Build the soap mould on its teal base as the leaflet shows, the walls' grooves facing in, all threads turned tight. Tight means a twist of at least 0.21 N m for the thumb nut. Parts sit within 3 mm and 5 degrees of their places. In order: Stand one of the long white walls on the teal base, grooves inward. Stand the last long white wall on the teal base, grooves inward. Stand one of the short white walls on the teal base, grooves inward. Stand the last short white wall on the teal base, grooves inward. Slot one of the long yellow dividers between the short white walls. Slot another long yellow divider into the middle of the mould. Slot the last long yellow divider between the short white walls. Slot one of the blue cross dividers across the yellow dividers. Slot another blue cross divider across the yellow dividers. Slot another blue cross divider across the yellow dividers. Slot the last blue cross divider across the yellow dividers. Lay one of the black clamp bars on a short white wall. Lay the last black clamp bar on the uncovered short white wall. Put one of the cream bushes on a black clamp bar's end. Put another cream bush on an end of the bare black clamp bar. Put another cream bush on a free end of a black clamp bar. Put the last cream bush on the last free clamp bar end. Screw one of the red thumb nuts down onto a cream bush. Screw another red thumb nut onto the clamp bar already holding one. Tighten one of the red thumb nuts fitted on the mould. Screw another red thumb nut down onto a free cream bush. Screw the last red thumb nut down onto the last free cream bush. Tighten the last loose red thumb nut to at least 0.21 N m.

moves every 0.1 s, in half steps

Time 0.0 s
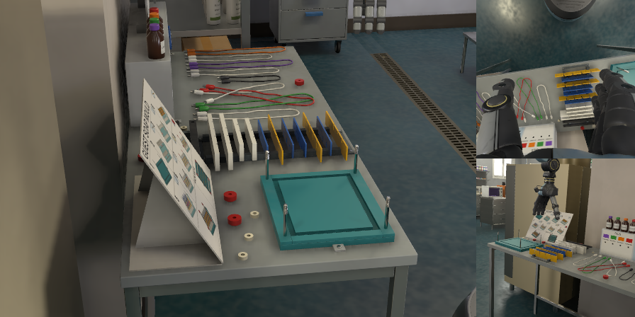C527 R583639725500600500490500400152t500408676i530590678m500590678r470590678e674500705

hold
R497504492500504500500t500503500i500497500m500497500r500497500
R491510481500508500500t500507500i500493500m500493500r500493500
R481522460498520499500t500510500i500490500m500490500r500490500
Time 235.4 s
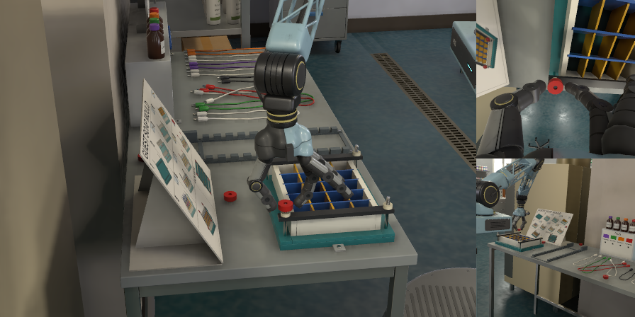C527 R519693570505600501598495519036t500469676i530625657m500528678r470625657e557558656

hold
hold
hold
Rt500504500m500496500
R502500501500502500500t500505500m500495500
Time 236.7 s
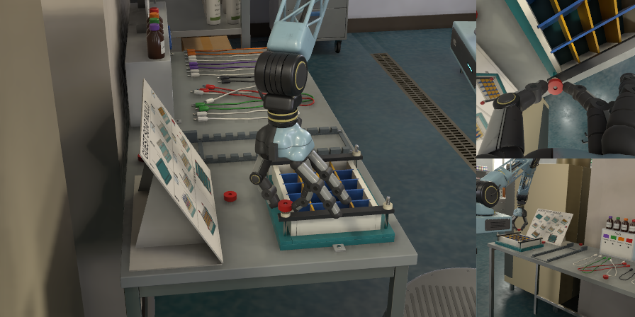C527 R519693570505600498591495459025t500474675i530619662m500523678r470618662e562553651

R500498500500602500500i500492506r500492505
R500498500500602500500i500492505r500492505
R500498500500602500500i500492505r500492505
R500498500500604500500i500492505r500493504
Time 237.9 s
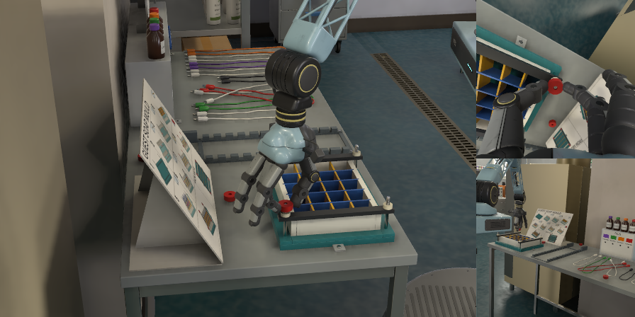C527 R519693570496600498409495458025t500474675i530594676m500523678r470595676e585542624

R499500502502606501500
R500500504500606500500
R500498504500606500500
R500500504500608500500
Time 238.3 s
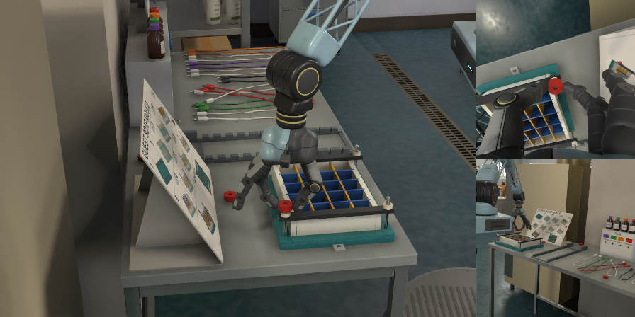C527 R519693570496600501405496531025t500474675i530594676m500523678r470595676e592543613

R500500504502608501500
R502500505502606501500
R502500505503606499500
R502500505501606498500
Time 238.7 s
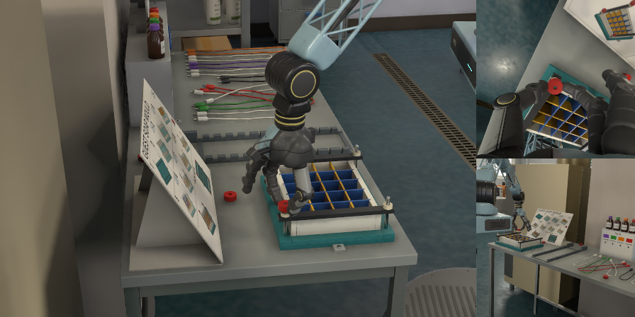C527 R518693570498600504451495587025t500474676i530594676m500522678r470595676e599547604

R502500505501606498500
R503500504500606500500
R503500504502606501500
R505500504503606499500
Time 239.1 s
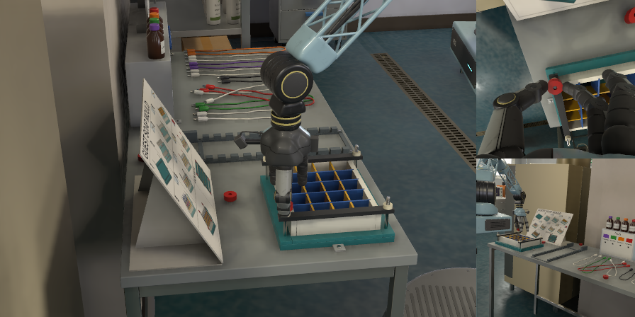C527 R518693570501600504523496597025t500474676i530594676m500522678r470595676e604551597

R503500504501602498500
R503500504500586500500
R503500504500562500500
R504500502500532500500
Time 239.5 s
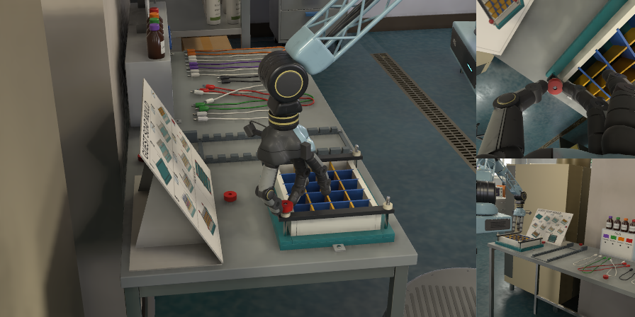C527 R518693570503600503575495567025t500474676i530594676m500522678r470595676e607555592

R504500502501512498500
hold
hold
R502498501500500500500
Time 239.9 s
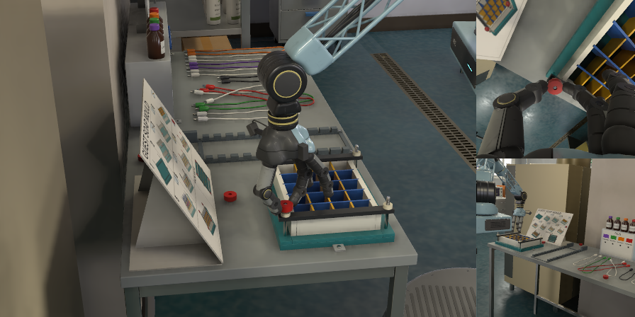C527 R518693570504600503578495562025t500474676i530594676m500522678r470595676e607556592

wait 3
R500500500500500500500
hold
hold
R502498501
Rt500513496m500481493
R502500501500498500500t500506498m500491497
R504500502500494500500t500500499m500500501
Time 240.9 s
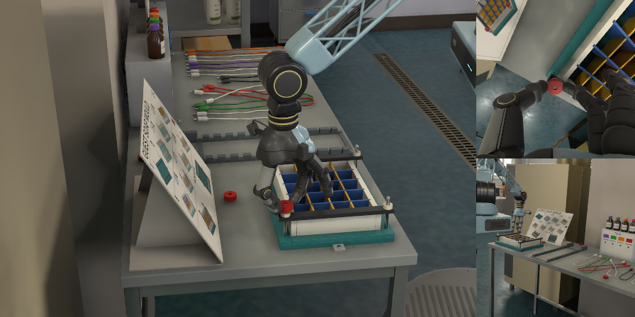C527 R519693570504600503578495562025t500474676i530594676m500522678r470595676e607556592

R504500502500494500500t500499500m500501500
R504500502500494500500
R502500501500476500500t500500499m500501500
R502500501500450500500t500499500i500502499m500503500r500502499
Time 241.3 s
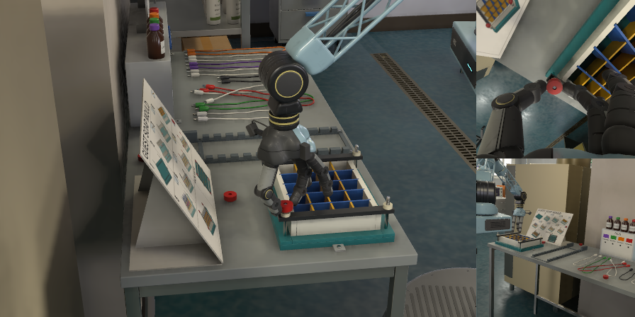C527 R519693570503600503573495568029t500471676i530594676m500524678r470595676e607555593

R502500501500424500500t500498500m500504500
R499498502500406500500t500498500
R499498502500396500500
R499498502500394500500
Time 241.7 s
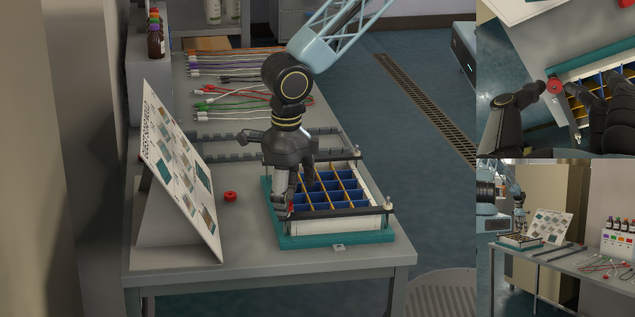C527 R519693570501600505521495598035t500469676i530596675m500527678r470597675e603551597

R500498500500394500500t500501500i500513494m500501500r500513493
R500498500500394500500t500501500i500516491r500520489
R500498500500394500500i500520488r500517490
R499498502500394500500i500517488r500514489
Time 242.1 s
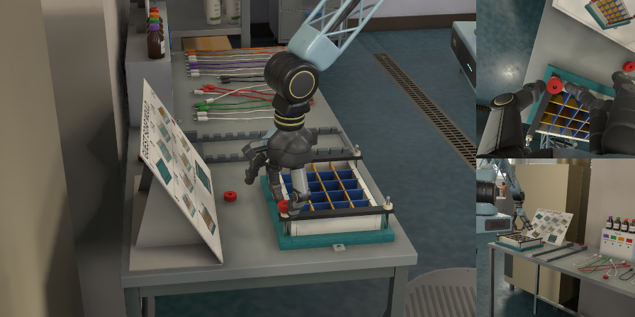C527 R519693570498600505449495586035t500469676i530611667m500528678r470614666e598546605

R499500502500394500500i500513491r500509492
R500500500500394500500i500507494r500508494
R502500501498394499500
R500498500498394499500i500502498
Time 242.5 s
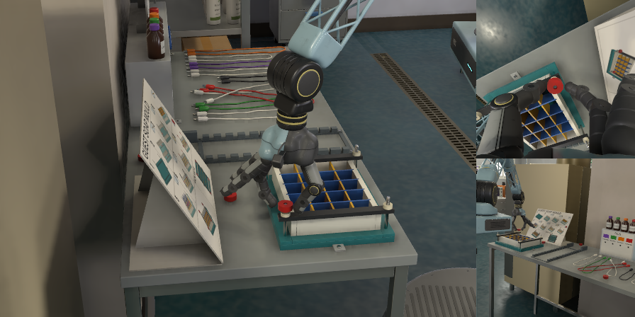C527 R519693570495600502407495537035t500470676i530622659m500528678r470624658e592543614

R499498502500394500500i500503497
R499498502500394500500i500503497
R502500501500394500500i500505496
R499500502498396499500i500503497
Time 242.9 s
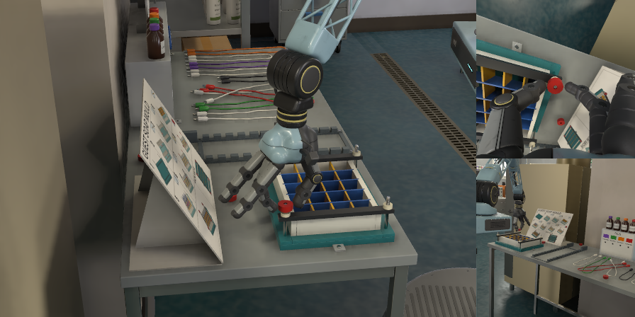C527 R519693570495600498411495456035t500470676i530620661m500528678r470624657e584541624

R500500500501394498500
R499500502501394498500i500505496
R500500500500394500500i500505496r500500499
R499498502498396499500
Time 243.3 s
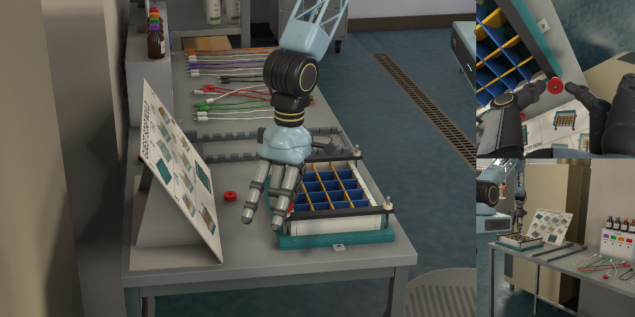C527 R519693570498600496456496410035t500470676i530621660m500528678r470624657e576543635

R500498500498396499500r500501499
R499500502500398500500
R500502500500398500500
R500500500500398500500
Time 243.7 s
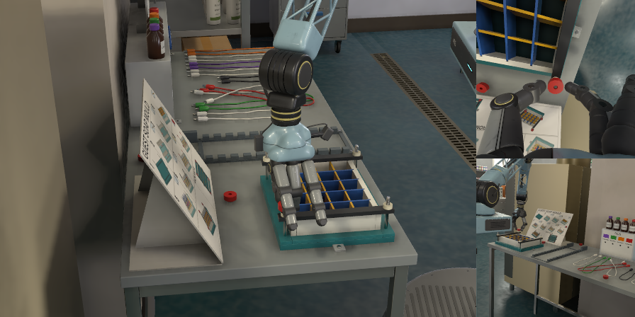C527 R519693570501600496535495407035t500470676i530625657m500528678r470625656e568547644

R499500502501400498500
R499500502500400500500
R502500501500400500500
R500500500500398500500
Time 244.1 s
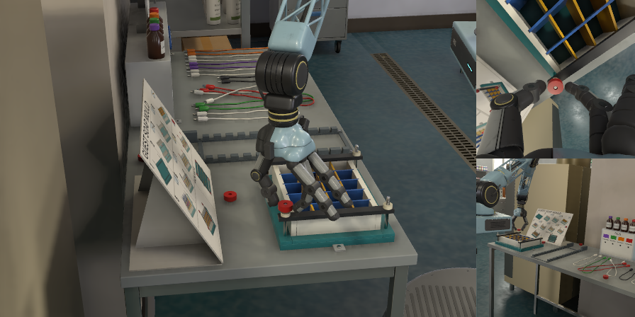C527 R519693570504600498588495452035t500470676i530625657m500528678r470625657e562553652

R500500500500400500500
R500500500500416500500
R500500500500440500500
R500500500500466500500
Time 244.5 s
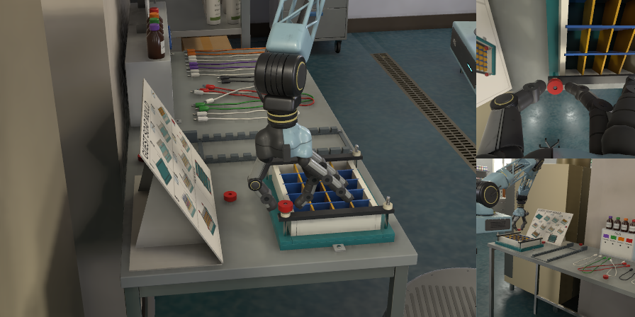C527 R519693570505600500599495509035t500470676i530625657m500528678r470625657e558558656

hold
hold
hold
R502498501500502500500t500502500m500497500
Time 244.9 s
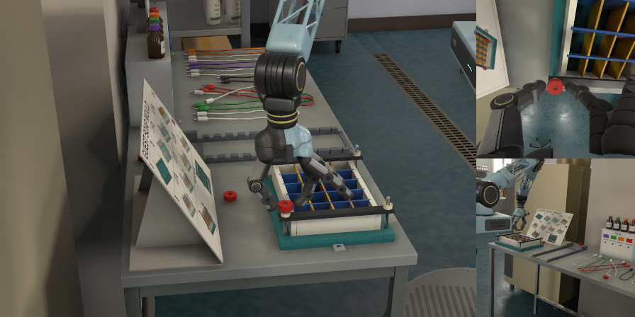C527 R519693570505600501599495515035t500470676i530625657m500528678r470625657e557559656

R500500500500504500500t500505500m500495500
R500500500500504500500m500495500
R500500500500508500500t500505500m500495500
R502500501500530500500t500501500m500498500
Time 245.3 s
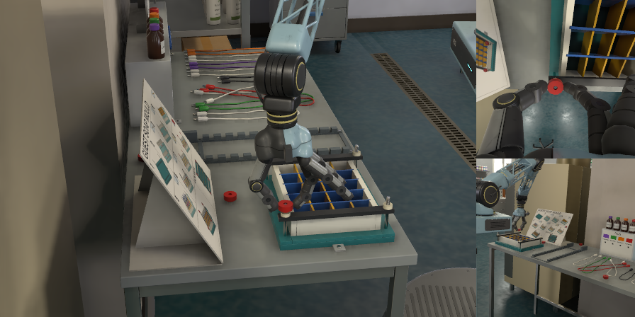C527 R519693570505600501599495510028t500473676i530625657m500524679r470625657e557559656

R502500501500558500500t500505498i500498502m500491497r500497503
R502500501500582500500t500511496i500494505m500483493r500493506
R500500500500594500500t500514495i500493506m500478491r500493506
R500498500500600500500i500492506r500492506
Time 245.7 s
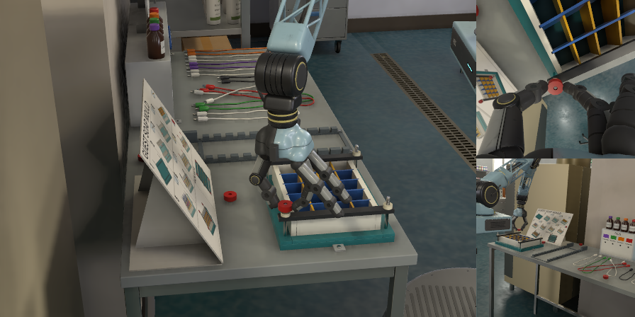C527 R519693570505600498589495454025t500474675i530619662m500523677r470619662e561554652

R500498500500602500500t500514495i500492506r500492506
R500498500500602500500i500492506r500492506
R500498500500602500500i500492505r500492505
R500498500500602500500i500492505r500492505
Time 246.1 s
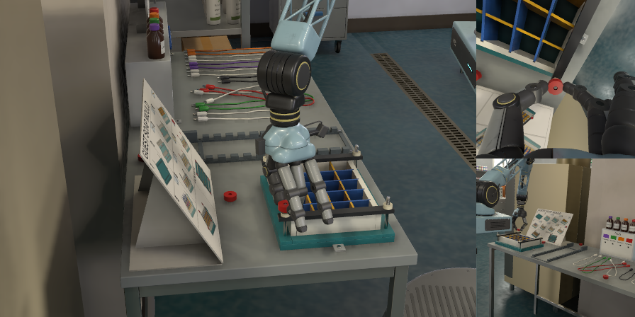C527 R519693570502600496537495407025t500474675i530609669m500523677r470609669e567549645

R500498500500602500500i500492505r500492505
R498498499500602500500i500492505r500492505
R500498500500602500500i500492504r500492504
R499498502499604502500
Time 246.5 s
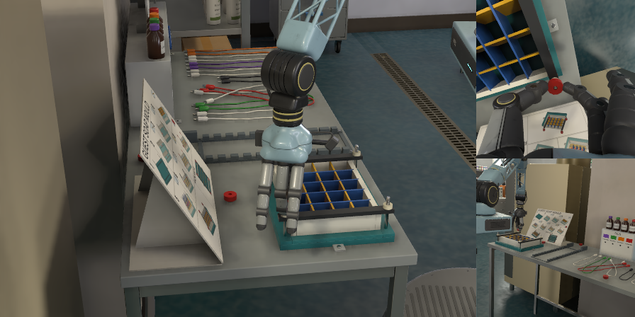C527 R519693570499600495467495406025t500474675i530599674m500523678r470599674e574544637

R499498502499606502500
R499498502500606500500i500496502r500496501
R499498502500606500500
R499498502500606500500
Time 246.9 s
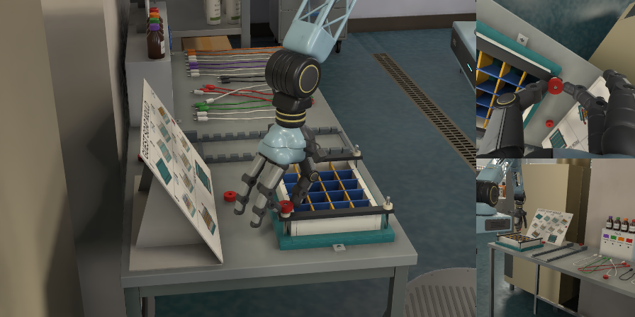C527 R519693570496600497412495453025t500474675i530595676m500523678r470594676e582542626

R499498502502606501500
R498500504502606501500
R500500504500606500500
R500498504500608500500
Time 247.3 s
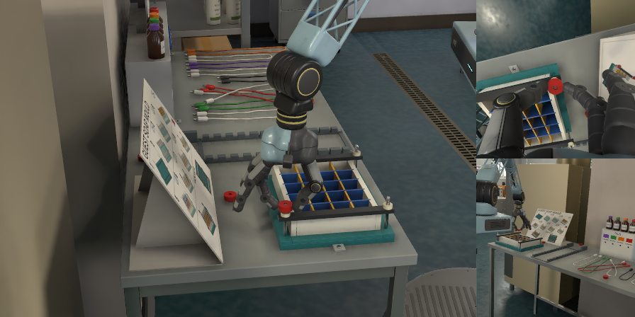C527 R519693570496600501403496526025t500474675i530595677m500523677r470594676e590542616

R500500504500608500500
R501500503502606501500
R502500505503606499500
R502500505501606498500
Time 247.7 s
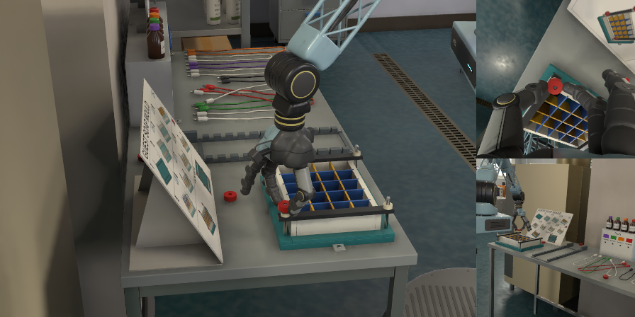C527 R518693570498600504447495585025t500474675i530595677m500522677r470594676e597546606

R502500505500606500500
R503500504502606501500
R503500504503606499500
R503500504501606498500
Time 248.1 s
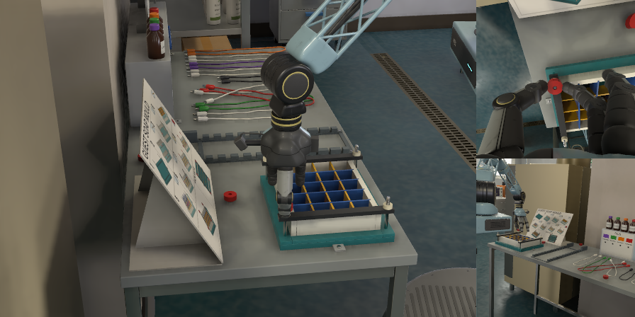C527 R518693570501600505509495599025t500474675i530595677m500522677r470594676e602550598

R503500504500606500500
R503500504500602500500
R503500504501584498500
R504500502501560498500
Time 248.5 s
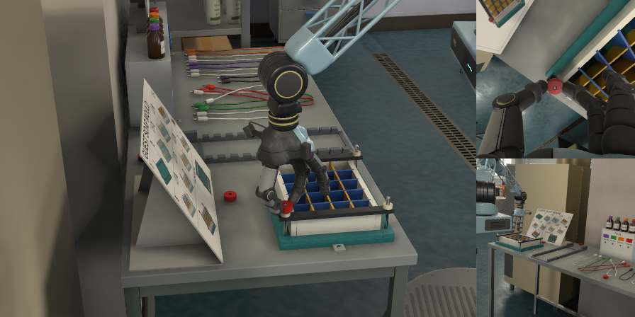C527 R519693570504600503570495571025t500473675i530595677m500522677r470594676e606554593

R504500502502532501500
R504500502
hold
hold
R504500502501496498500t500507498m500490497
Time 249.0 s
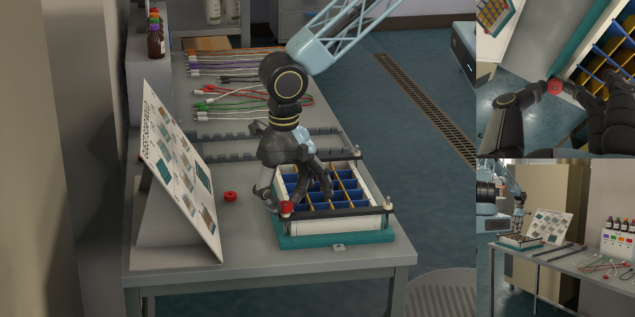C527 R519693570504600503580495560025t500474675i530595677m500522677r470594676e607555592

R504500502501494498500t500499500m500499500
Rm500501500
R502500501500490500500
R502500501500468500500t500500499m500501500
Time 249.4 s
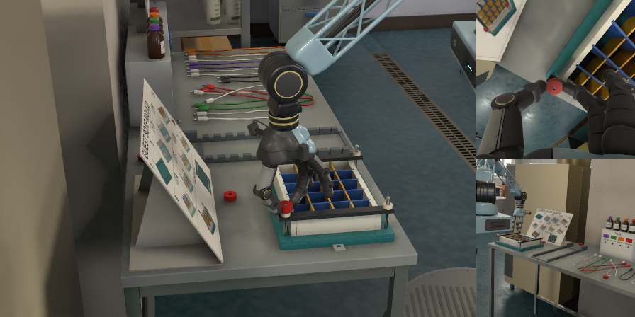C527 R519693570504600504578495563029t500471676i530595677m500523678r470594676e607555592

R502500501500442500500t500499500i500502499m500502500r500502499
R502500501498416499500t500498500i500504498m500503500r500504498
R500500500498402499500
R499498502500394500500t500499500e484480525
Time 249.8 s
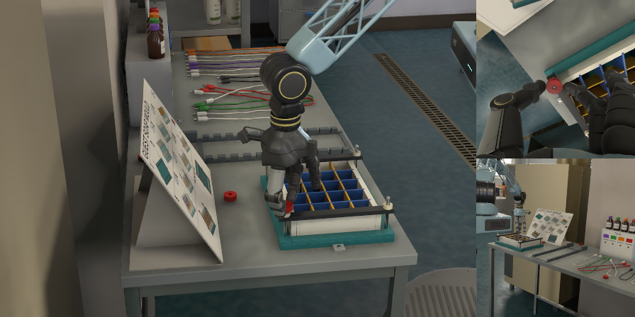C527 R519693570502600504536495593033t500469676i530597675m500526678r470597674e604552597

R499498502500394500500i500503499m500501500r500503499
R503498499500394500500i500510494m500502500r500510495
R499500502500394500500t500501500i500513492r500513493
R500498500500394500500i500516490r500517490
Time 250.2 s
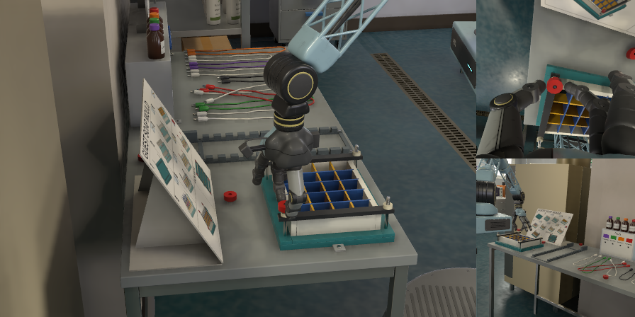C527 R519693570498600505464495593035t500469676i530606670m500527678r470606670e600548603

R500498500500394500500i500514490r500515490
R500498500500394500500i500511492r500511492
R499500502498394499500i500507494r500507494
R499500502498394499500i500505496
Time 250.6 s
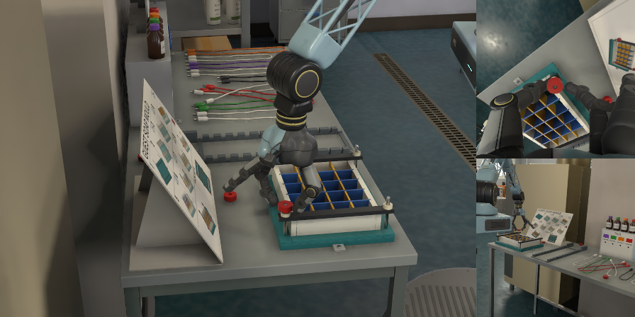C527 R519693570496600503410495543035t500470676i530622660m500528678r470621660e594544611

R499500502500394500500i500503497r500503497
R500498500500394500500
R502498501500394500500
R499498502498394499500i500504497
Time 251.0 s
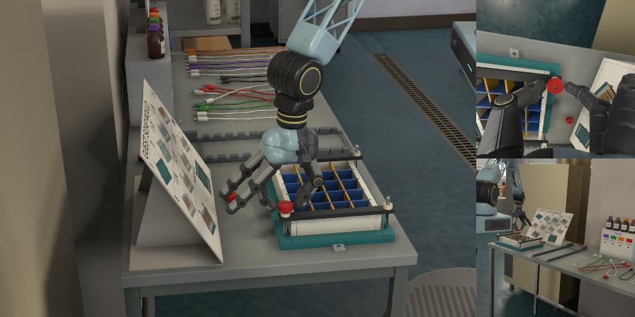C527 R519693570495600499405495471035t500470676i530621660m500528678r470624657e586542621

R499498502498394499500
R500500500500394500500i500503497
R500500500500394500500
R500500500501396498500
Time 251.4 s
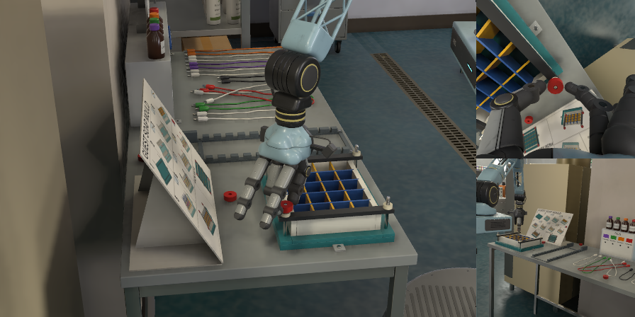C527 R519693570497600496442495419035t500470676i530625657m500528678r470624657e578543632

R499500502501396498500
R499500502500394500500
R500500500498394499500
R500498500498396499500
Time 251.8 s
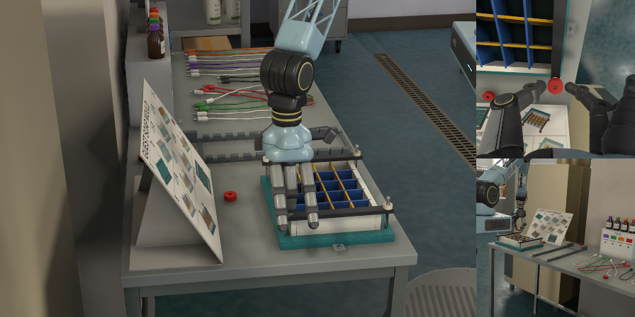C527 R519693570501600495522495402035t500470676i530625657m500528678r470624657e570547642

R499500502500398500500
R500500500500398500500t500499500
R500500500500400500500
R501502503500400500500
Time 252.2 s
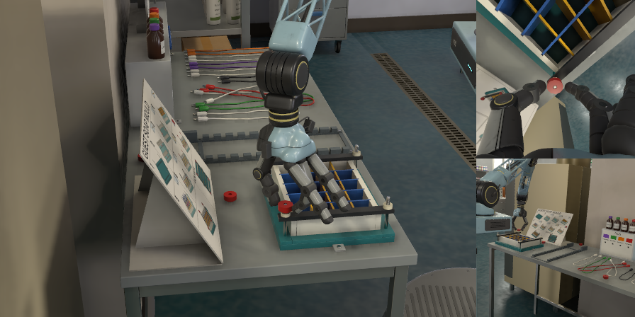C527 R519693570504600497575495434035t500470676i530625657m500528678r470624657e563552650

R499500502500400500500
R500500500500406500500
R501500498500432500500
R502502501500462500500
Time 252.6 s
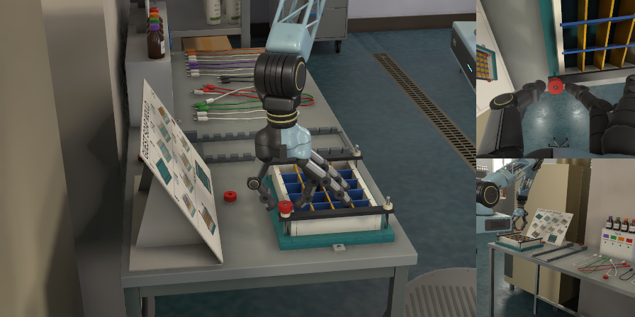C527 R519693570505600500600495499036t500469676i530625657m500528678r470624657e558558655

R500500500500486500500
hold
R500500500500500500500
hold
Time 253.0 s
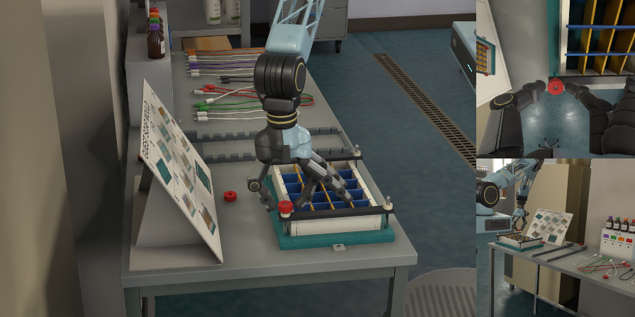C527 R519693570505600500600495506036t500469676i530625657m500528678r470624657e558558655

hold
hold
R500500500500502500500t500501500m500498500
R500498500500504500500t500504500m500496500
Rm500496500
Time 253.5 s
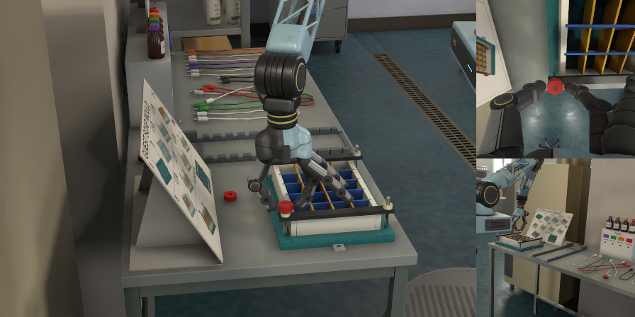C527 R519693570505600500600495504033t500470676i530625657m500527678r470624657e558558655

R499498502500508500500t500504500m500496500
R502500501500530500500t500504500m500496500
R502500501500558500500t500502500m500497499
R502500501500582500500t500507498i500495504m500488496r500495504
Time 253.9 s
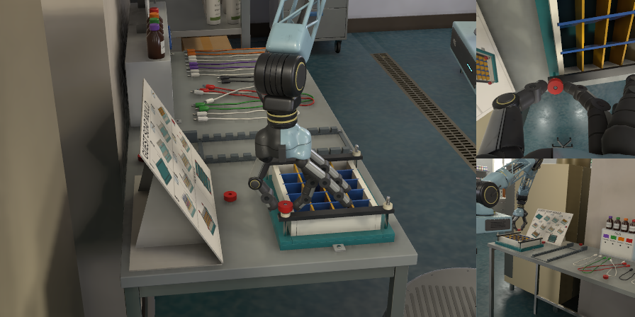C527 R519693570505600499599495484029t500472676i530625657m500524678r470624657e559556654

R500500500500594500500t500512496i500493506m500481493r500493506
R500500500500600500500t500514495i500493506m500479492r500492506
R500500500500602500500t500514495i500492506m500479492r500492506
R500498500500602500500i500492506r500492506
